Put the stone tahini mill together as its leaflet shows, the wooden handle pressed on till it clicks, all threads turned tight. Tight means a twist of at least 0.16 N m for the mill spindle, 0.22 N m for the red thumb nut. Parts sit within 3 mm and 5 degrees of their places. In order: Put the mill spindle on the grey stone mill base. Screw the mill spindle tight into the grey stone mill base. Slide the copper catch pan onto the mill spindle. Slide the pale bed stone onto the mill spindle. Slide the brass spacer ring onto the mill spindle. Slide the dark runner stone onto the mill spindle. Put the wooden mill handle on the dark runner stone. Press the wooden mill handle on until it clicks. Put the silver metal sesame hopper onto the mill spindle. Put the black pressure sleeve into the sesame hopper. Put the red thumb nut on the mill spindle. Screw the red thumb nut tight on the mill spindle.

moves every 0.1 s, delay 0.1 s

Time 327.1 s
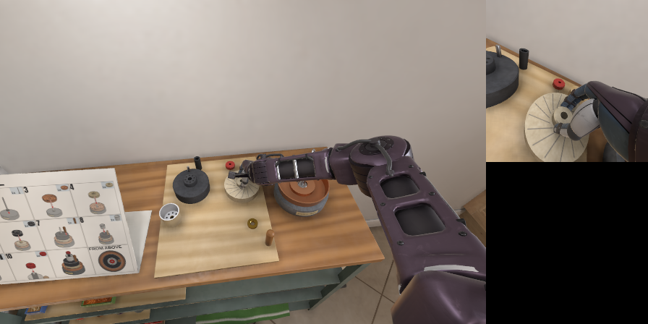C548 R500647365473596500499500600028t512517604i519557606m506558605r492534549l482534544e560566312

R499463498500505500500e508476503
R499453498500506500500e509471503
R502445498500507500500r500501499l500501499e511466502
R507441498500509500500e512464500
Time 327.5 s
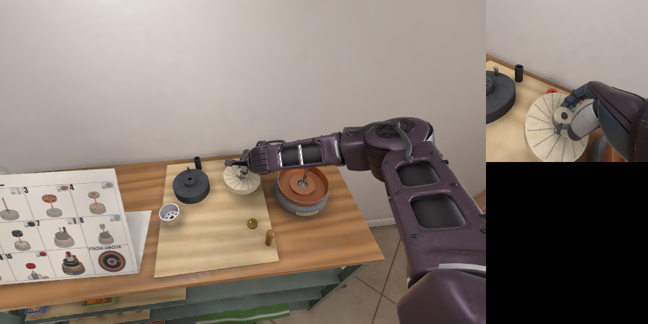C548 R500630365473596502508500600028t511517604i519557606m506558605r491535548l482535544e564555313

R514443497500510500500e518464496
R521445496500509500500e523464491
R529448494500509500500e526470488
R534451494500509500500e529473484
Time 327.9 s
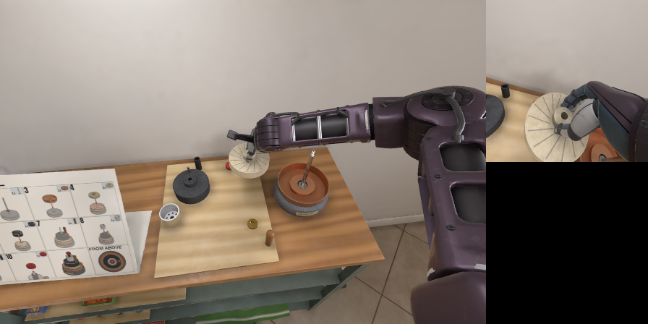C548 R509608364473596506521500598028t511517604i519557606m506558605r491535547l482535543e572542310

R538454494500510500500e530474481
R542459493500510500500e531479478
R546466493500510499500t506537484i498481493m498480491r500501499e532486476
R550477492500510499500e532492474
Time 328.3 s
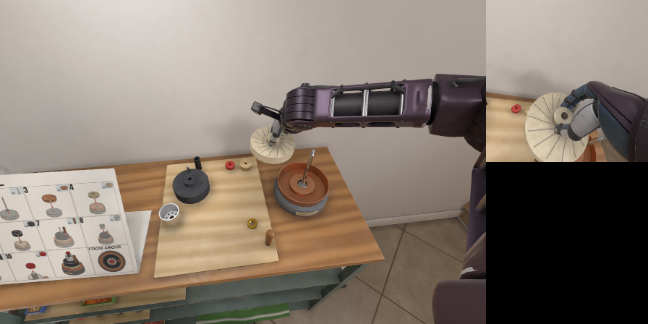C548 R526593362474596510535500594028t511517604i520557606m506558605r491535547l482535543e585534301

R550488492500510500500e530499474
R547498493500509500500e528505475
R538503494500507500500e521507480
R525503496500504500500e514505486
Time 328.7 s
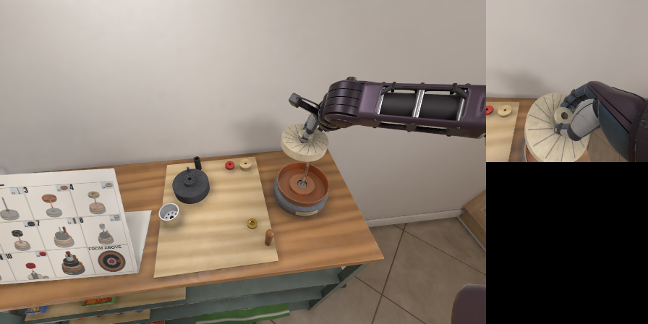C548 R545592360475596513546500589028t512517604i520557606m504558605r492536547l482535543e596535292

R514501497500503500500e507502492
R506499497e503500496
R502497497e501500498
Re501501499
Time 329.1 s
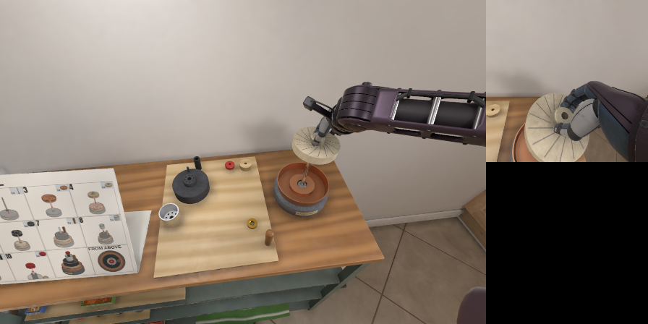C548 R549593359476596513549500587028t512517604i520557606m504558605r492536547l482535543e598535289

hold
hold
hold
hold
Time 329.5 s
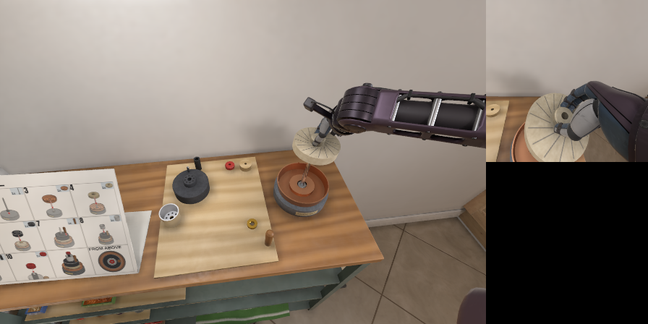C548 R549594359476596513549500587028t512517604i520557606m504558605r492536547l482535543e598536289

hold
hold
R499496498
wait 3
R499501499
R498507500
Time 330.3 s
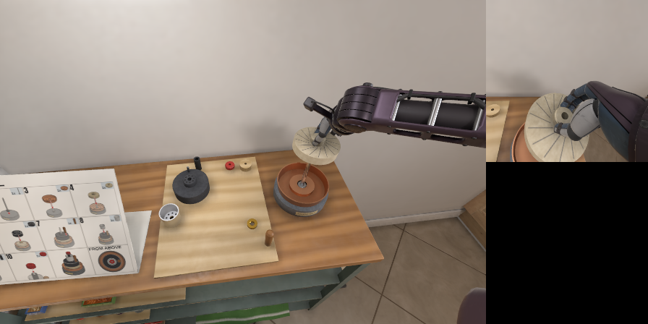C548 R549594360476596513549500587028t512517604i520557606m504558605r492536547l482535543e598536289

R498510500
R499511499
R499510498
R499512498t504536484i497480492
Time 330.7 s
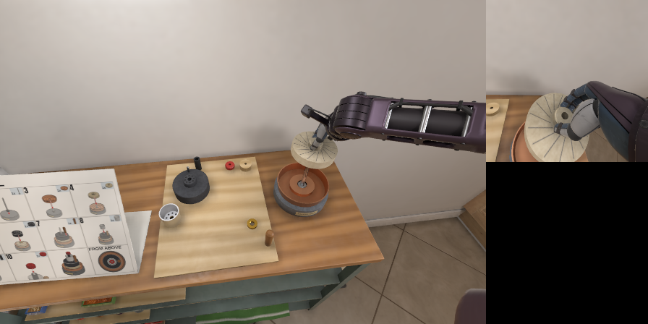C548 R549600360476596513549500587028t512517604i520557606m504558605r492536547l482535543e598539291

R499515498
R499521498
R499528498e494511507
R499534498e493514508
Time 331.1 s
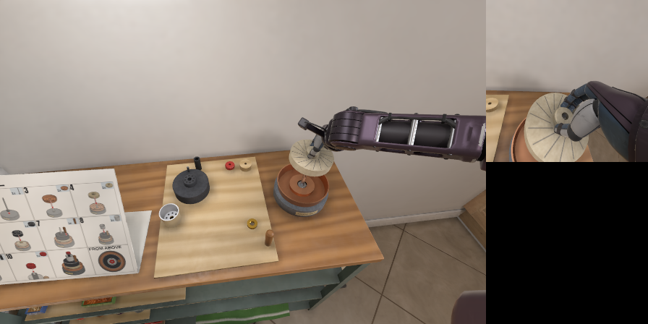C548 R549609360476596513549500587028t512517604i520557605m504558605r492536547l482535543e596543293

R499538498e494517508
R499537498e494518506
R500535498e492519507
R500530498e492519506
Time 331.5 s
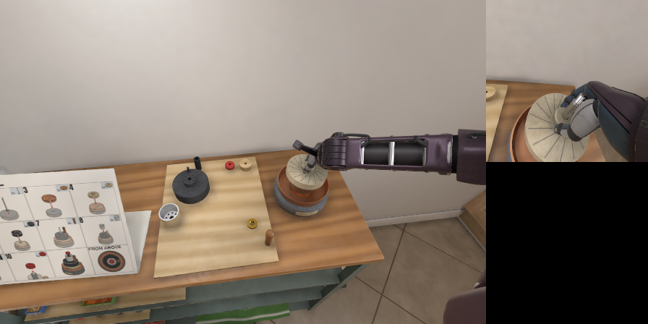C548 R549626360476596513548500587028t512517604i520556605m504558605r492536547l482535543e593550296

R499521498e494514504
R499513498e496509503
R499509498e497507502
R499509498t503529490i498485495m501485494e497506502
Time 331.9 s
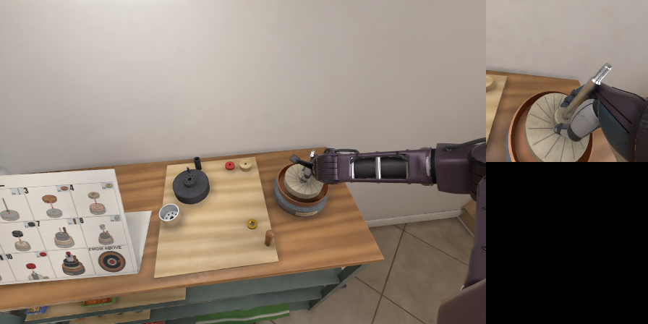C548 R549634360476596513548500587028t512517604i520556605m504558605r492536547l482535543e591555297

R499505498t501510499i499495499m501495499
Rt500499500i500501500m500501500
R499500498t500497500i500503500m499503500
Rt500496499i500505500m499505500
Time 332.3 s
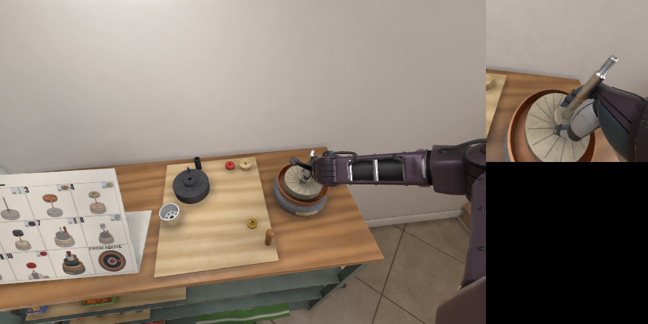C548 R549635361476596514549500587032t512514604i520559606m504560605r492536547l482535543e591555298

R499499498t501491500i500512500m500512500r500499503l500498502
Rt501494500i500510500m501513500l500499502
R499497499t501497500i500506499m501511499r500498506l501498505
R499495499t500501500i500501500m501501500r500499503l500499503
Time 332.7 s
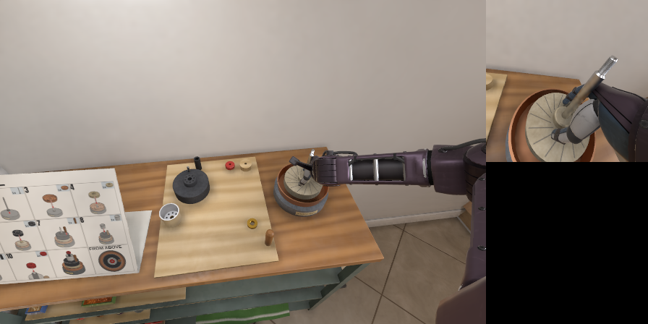C548 R549635360476596513549500587051t512508604i520569605m505572605r492535550l482534545e591555298

R500491498t500502500m501497500
R502489498r500500502l500500501
R501491498m500498500l501500501
Rm500499500
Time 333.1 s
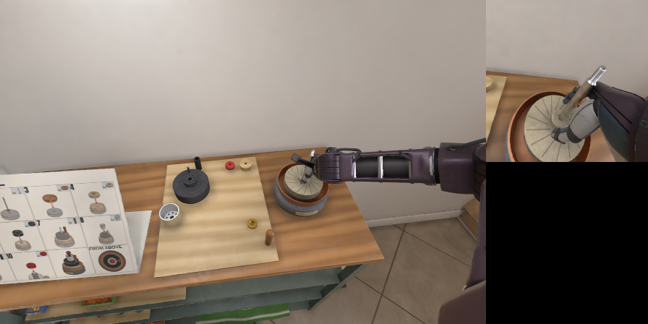C548 R549631360476596513549500587047t512510604i520569606m505570605r492534553l482533548e592553297

R499499499m500499500r500500502l500500501
Rl500500501
Rl500500502
Rr500500501
hold
R500500500
hold
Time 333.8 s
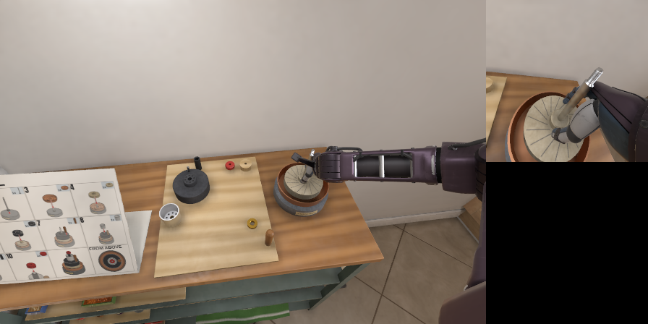C548 R549631360476596513549500587047t512510604i520569606m505569605r492534555l482533550e592553297

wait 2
Ri500501500m500499500
Rt500495501i499506501m499492498
Rt500488501i496513500m499475483
Rt500483500i494517499m499470467
Rt500485498i494514497m500478463
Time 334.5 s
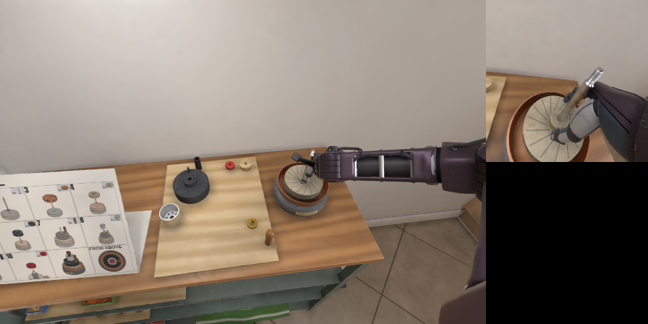C548 R550632360476596513549500587051t512502605i518578606m505551596r492534556l482533550e592553297

Ri498508498
Ri498503499m501499489
Rm501500495
hold
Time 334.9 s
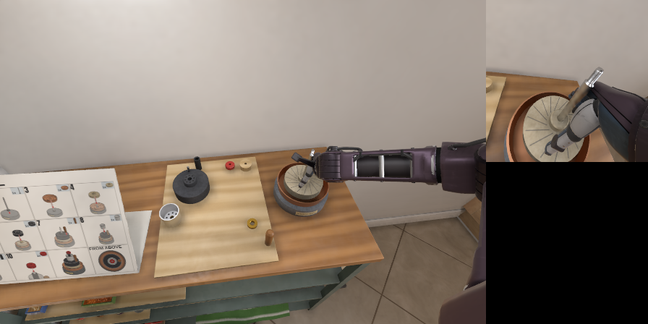C548 R550632360476596513549500587060t512490603i513589604m505537564r492534556l482533550e592553297

R504495497
R512487492
R517475489500498500500t501508500i500492500
R517461489501496500500t501513496i500488497e523480476
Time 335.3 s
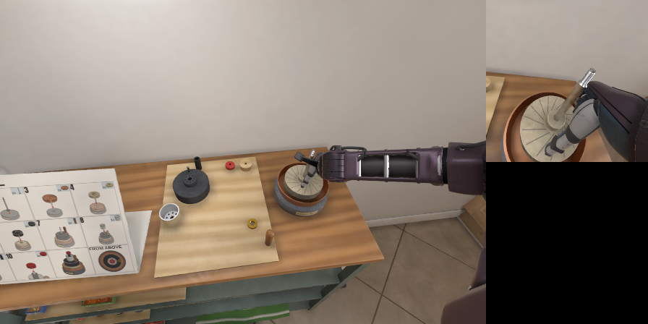C548 R552629359476596513549500587061t512490603i512589604m505537562r492534556l482533550e595552294

R512451492501493500500t500516489i500488493
R505445496500490500500t500513487i501488487
R500444499500489501500t500509491i500491491
R497443500500489501500t500506499i501493499m500500499r500500499l500500499e510480482
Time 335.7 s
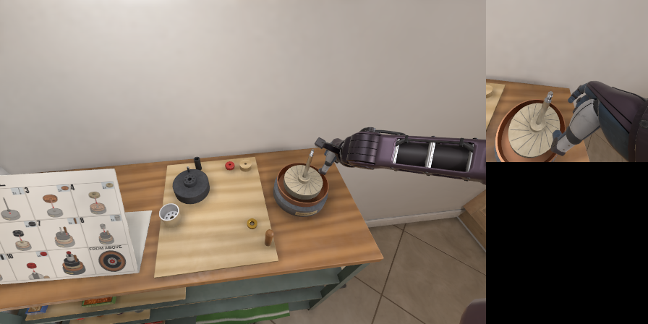C548 R557608356474596511538499592033t513508593i513571595m505537562r492534556l482533550e605542283

R490447499500487501500t500501499i500498498m500499500r500499500l501500500e505480488
R480454499500484501500t500506498i501493496r500500499l500500499e500484496
R467471499500483502500t501514495i502486492m500500498r500500498l500500498e494489507
R456496499500484501500t500500499i500501499m500500501r500501500l500500501e487493518
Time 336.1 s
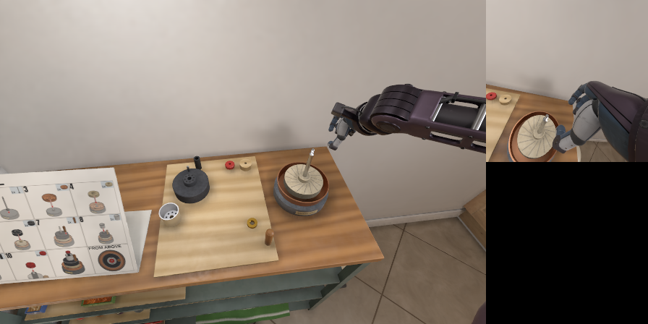C548 R552587356470595506519499598024t513514591i514564591m505536562r492534555l482533549e605535281

R450516499500486501500m500500501r500500501l500500501
R450527498500488501500
R454532497500490502500
R458536494500490502500
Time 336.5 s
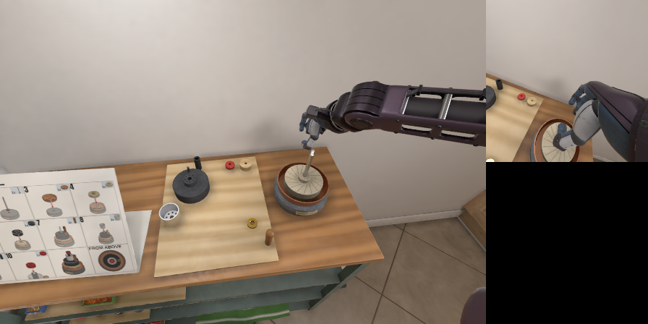C548 R532594355469595500500500600026t513513590i513566591m505536563r492534555l482533550e596536292

R463540491500489502500
R467545487500488501500e482522519
R475548484500489501500
R483550481500489501500
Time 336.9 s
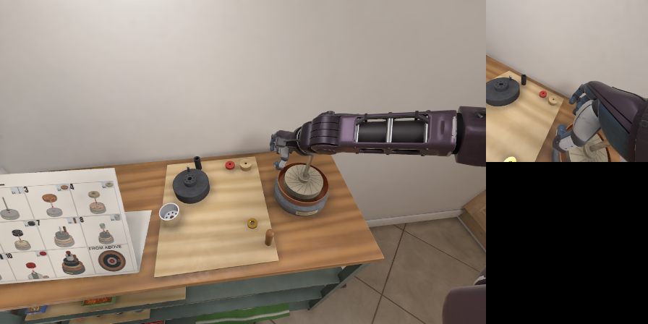C548 R518612351467594494484500599027t513512590i513566591m505536563r492534555l482533550e589546300

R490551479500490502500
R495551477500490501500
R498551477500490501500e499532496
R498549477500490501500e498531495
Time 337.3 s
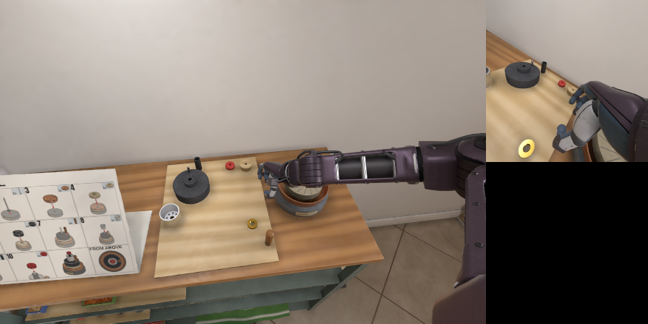C548 R514633342467594489470500595027t513512590i513566591m505536563r492534555l482533550e588560300

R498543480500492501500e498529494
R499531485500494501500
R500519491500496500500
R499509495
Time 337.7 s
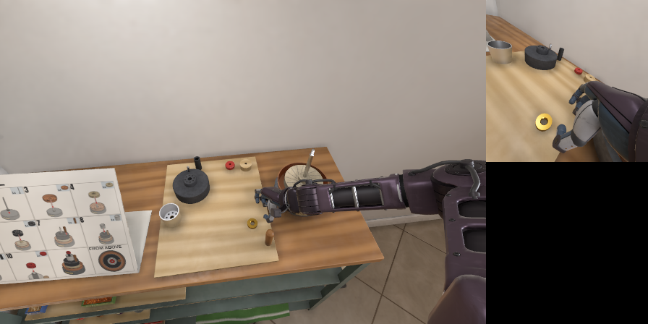C548 R514649335467593485459500591027t513512590i513566591m505536563r492534555l482533550e587569298

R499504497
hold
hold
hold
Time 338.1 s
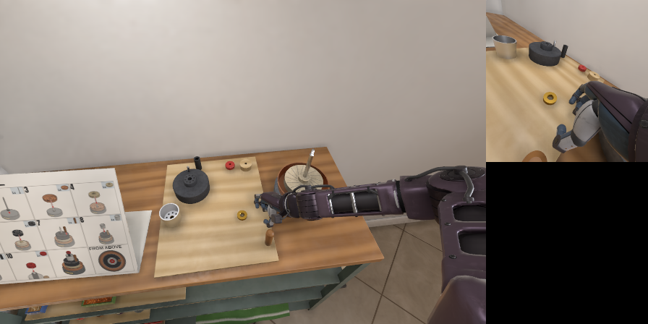C548 R514651334468593485459500591027t513512590i513566591m505536563r492534555l482533550e587570298

hold
R494500504500503502500
R489500508499505504500
R487500509498506505500
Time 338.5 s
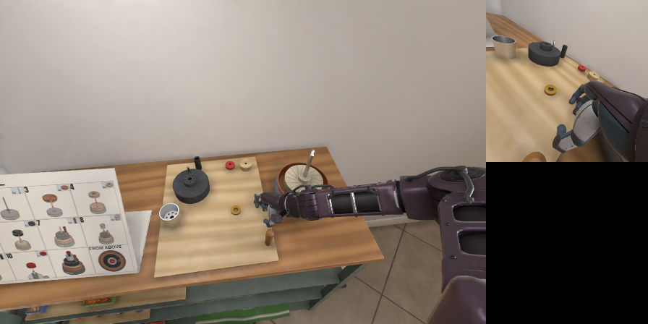C548 R513651336466593486461500592027t513512590i513566591m505536563r492534555l482533550e586571298

R489499508499506504500
R493499505
R496499502500502501500
hold
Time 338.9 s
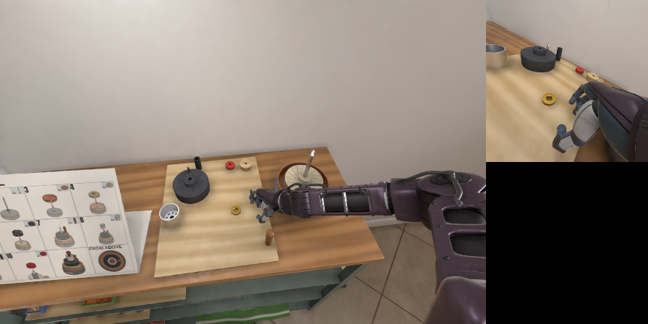C548 R509650339461591486467500594027t513512590i513566591m505536563r492534555l482533550e584573298

hold
hold
R492500506500503500500
R484500512500505500500
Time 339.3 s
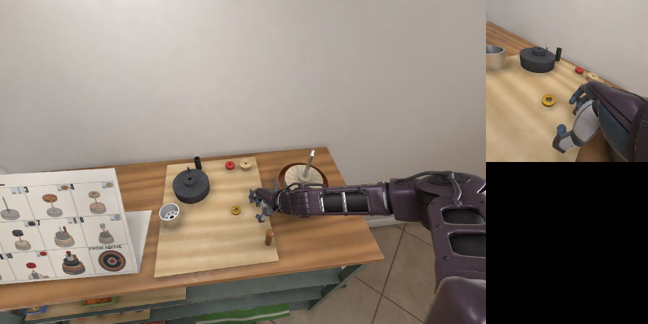C548 R508650340460591487469500595027t513512590i513566591m505536563r492534555l482533550e583574299

R481500513500506500500
R484499511500505500500
R490499507
R495499503500502500500
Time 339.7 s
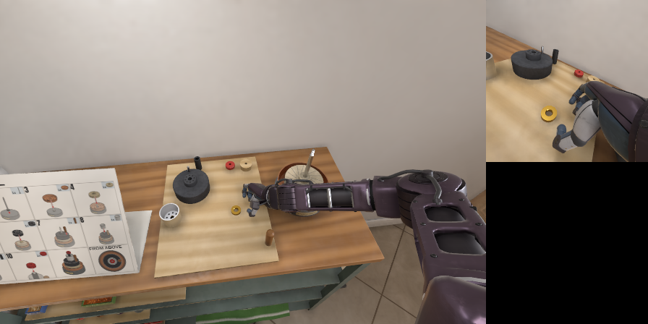C548 R502651344459590489475500597027t513512590i513566591m505536563r492534555l482533550e578576301

hold
hold
R490504497
R482510496
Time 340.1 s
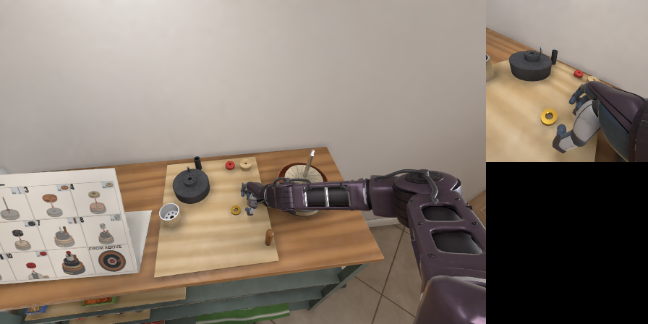C548 R500651344459590490476500597027t513512590i513566591m505536563r492534555l482533550e576577301

R480514495e484513502
R485515496501500500500e486512501
R491516497e490512498
R496514498e493511497
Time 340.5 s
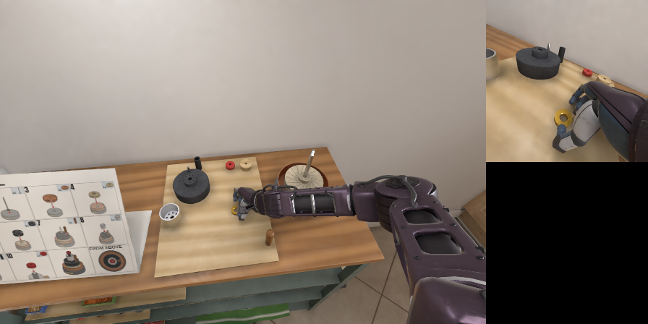C548 R494657343459591490476500597027t513512590i513566591m505536563r492534555l482533550e571583302

R499508498e497507498
R499503499e499503499
Rt500504500i500495500e500502499
hold
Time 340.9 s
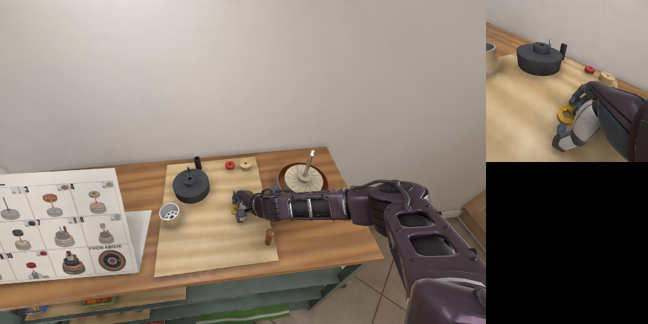C548 R494659343459590490476499597026t514513590i513566591m505536563r492534555l482533550e570584302

hold
Ri501496500
Ri500496500
Rt499502501i500496501
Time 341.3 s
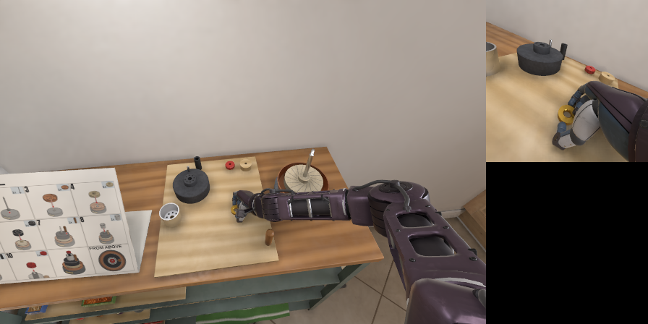C548 R494659343459590490476500597020t514516590i514560591m505536563r492534555l482533550e570584302

Rt498498501i500496501
Ri501496501
Rt499501500i500499500
Rt499505500i500498499m500500498r500500499l500500499
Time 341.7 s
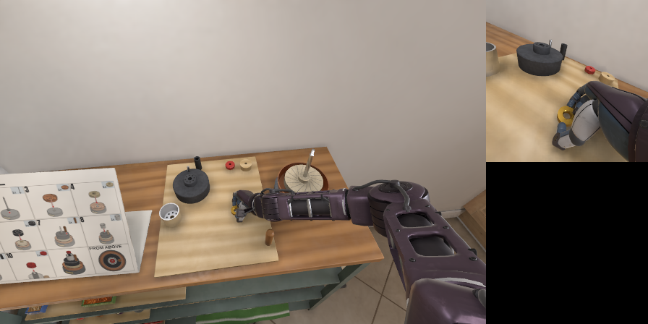C548 R494659343459590490476499597019t514515590i515556592m505536563r492534555l482533550e570584301

Rt500506499m500500497r500500497l501500498
Rt500506499i501496498
Rm500500497l501500498
Ri501495499m500500497r500500498l500500498
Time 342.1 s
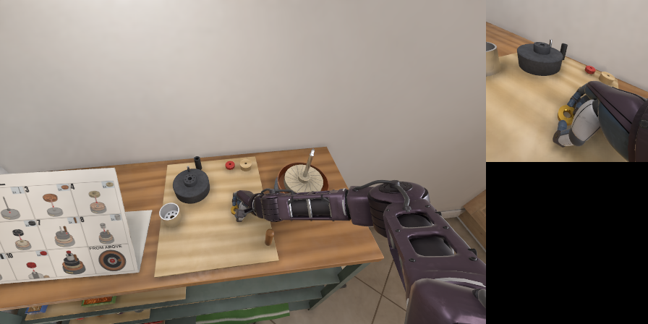C548 R494659343459590490476499597016t515518590i514558591m505536559r492534553l483533548e570584301

Rr500500498
Rm500500497r500500498l500500498
R499494500
R499482500500502499500m500500498r500501498l500501498
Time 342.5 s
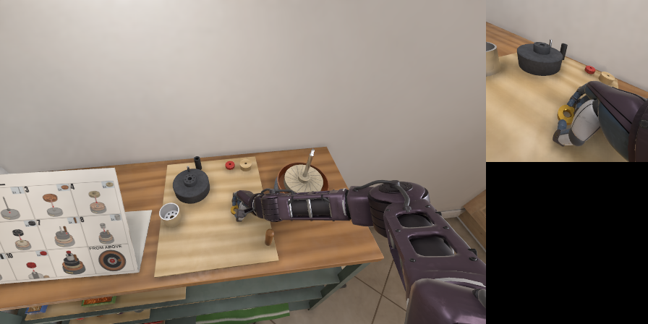C548 R494659343459591490476499597016t515519591i514558592m506536556r492533551l482533546e570584302

R503467503500506500500t499502499m500501499
R511457508500510500500t499501500i500496499
R519452515500513500500m500500501r500501500
R524454520500513500500l500500501e519470502
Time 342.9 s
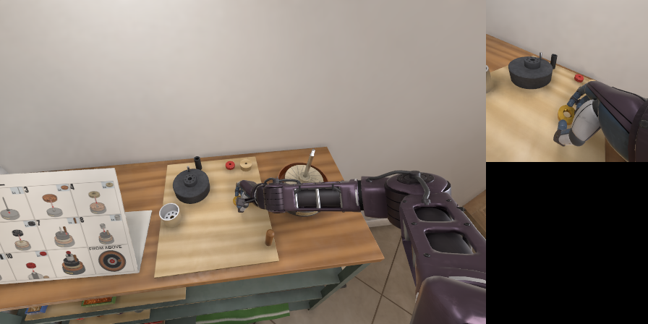C548 R498643347458591496489499599017t514519591i514558592m505537555r492535549l482534544e577576302

R526456523500513500500t500501499i501495498r500500501e518469501
R527457523500513500500m500500501e517471499
R528455524500514500500
R528456524500513500500
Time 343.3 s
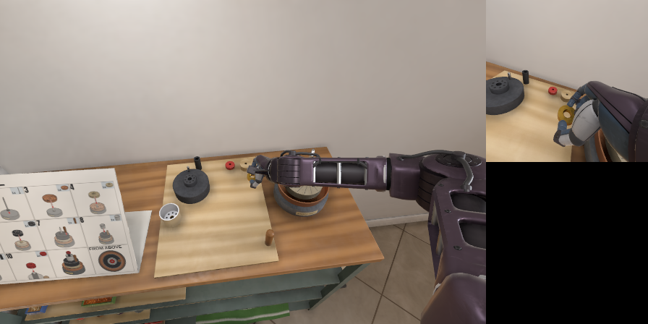C548 R508627355457590503505499600016t514518591i514558592m505537556r492535550l482534545e582566302

R529457523500513500500
R530457522500514500500
R535461517500515499500e513477493
R542468509500515499500e520479486
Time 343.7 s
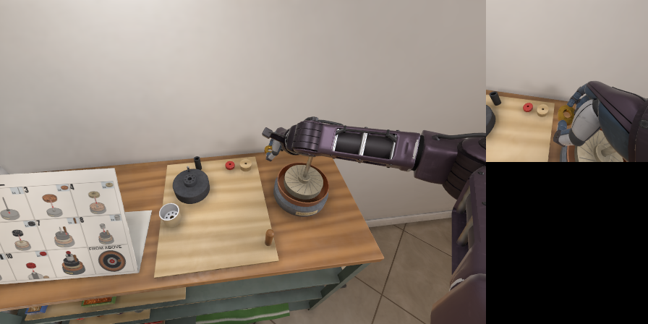C548 R523608366459590512527500596016t514518591i514558592m505537557r492535550l482534545e589555300

R548479497500514500500
R551491487500513500500
R544499483500511500500
R531503484500507500500
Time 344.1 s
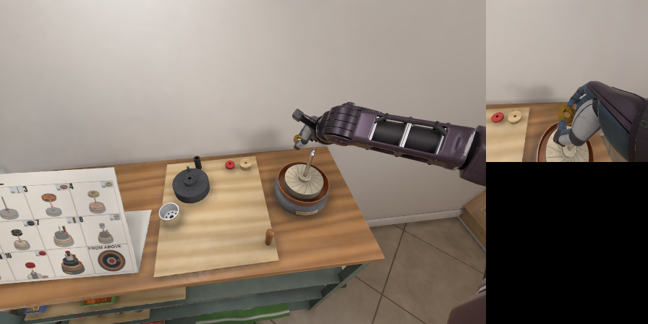C548 R543602364462590519545500590016t514518591i514558592m505537557r492535550l482534545e599551290

R518503489500504499500
R508502494500502499500
R503501497i500496499
hold
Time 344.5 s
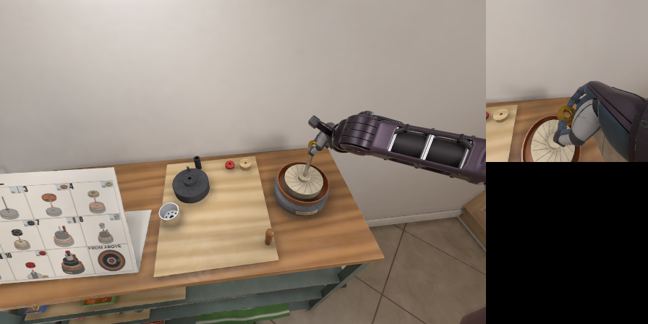C548 R548603361463590521548499588016t514518591i514558592m505537557r492535550l482534545e603551286

hold
hold
R498505500
R498511500
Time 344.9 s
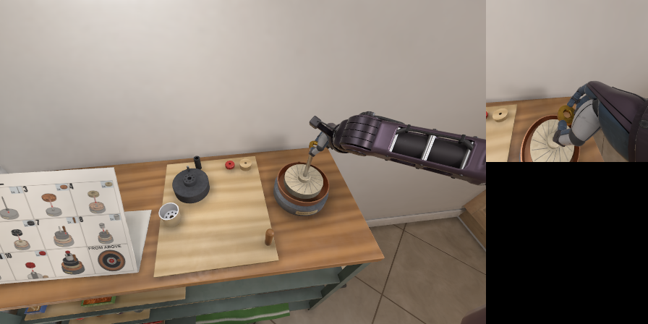C548 R548604361463591521548499588017t514518591i514558592m505537557r492535550l482534545e602552286

R498515500
R499515500
R499515499
R499516499
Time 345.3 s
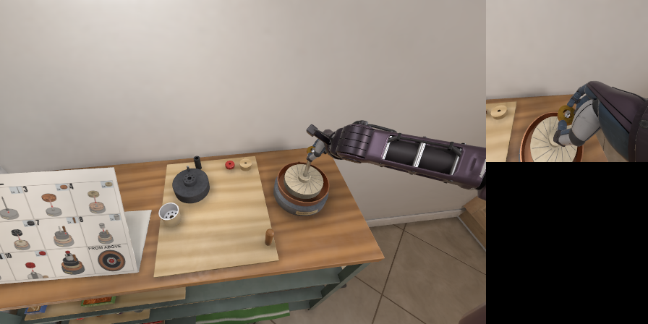C548 R548610361463591521548500588017t514518591i514558592m505537557r492535550l482534545e602554287

R499522499e496505504
R498529499
R499536499500501500500
R499538499
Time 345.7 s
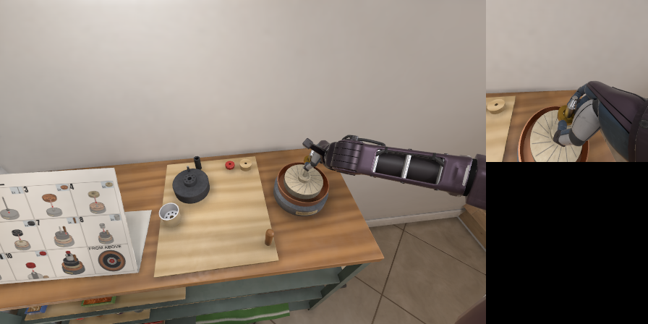C548 R548622361463591521548500588017t514518591i514558592m505537557r492535550l482534545e600559288

R499532499
R499523499
R499516499
R499513499i500497499
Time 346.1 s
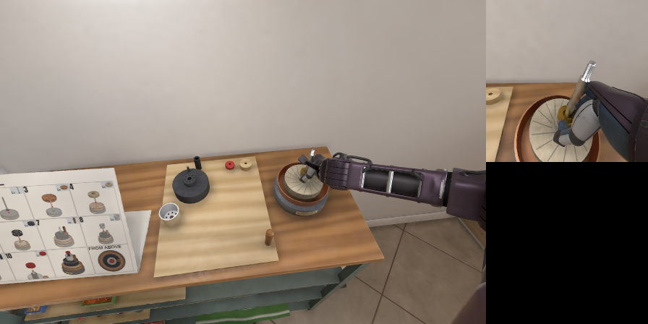C548 R548633361463591521549500587017t514518591i514558592m505537557r492535550l482534545e597564289

R499507499t500501500i500499500
R500501499500500500500t500499500i500501500
Rt499496500i499503500
Rt499494501i499505500
